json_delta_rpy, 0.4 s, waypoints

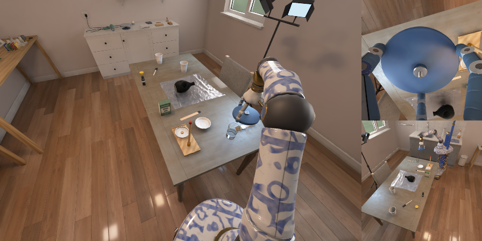R 628 6 324, -1 0 -100, 8 100 0, 126, tips 0 -73 148, 61 34 149, -62 34 149. Base. Head 17 47. Camera 18 174 845, 65 20 -73, 29 -96 0

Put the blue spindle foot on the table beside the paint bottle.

{"arm": {"position": {"x": -0.8, "y": -0.2, "z": 5.1}, "rotation": {"roll": -0.1, "pitch": 0.0, "yaw": 0.0}, "grip": 0.78, "thumb": {"thumb_x": 0.0, "thumb_y": 29.8, "thumb_z": 1.8}, "index": {"index_x": -35.0, "index_y": -23.8, "index_z": -1.0}, "middle": {"middle_x": 35.1, "middle_y": -24.7, "middle_z": -1.0}}, "base": {"forward": -4.8, "left": 20.6, "turn_left": -0.9}}
